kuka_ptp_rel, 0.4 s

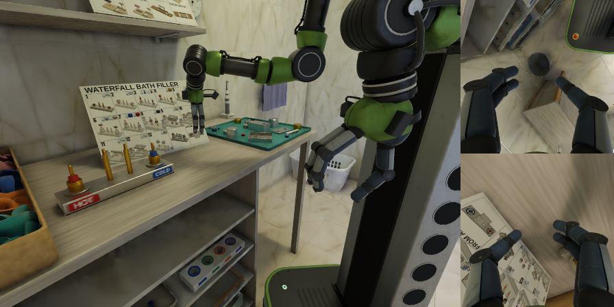R joints 2 0 100 -35 -87 -108, 484 -292 108, 2 6 -100, -24 97 6, 50, tips 0 -34 145, 12 33 146, -12 33 147. L joints 0 -44 136 0 -110 0, 209 220 133, 38 0 -93, -93 0 -38, 60, tips 0 39 145, 12 -38 146, -12 -38 146. Torso joints 768. Base. Camera 393 521 314, -4 -93 -36, -100 5 -2

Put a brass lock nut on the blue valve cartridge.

R: PTP_REL {A1 12.83, A2 -5.98, A3 5.70, A4 -1.73, A5 -7.78, A6 10.43}
R: GRIP(50.1)
L: GRIP(60.5)
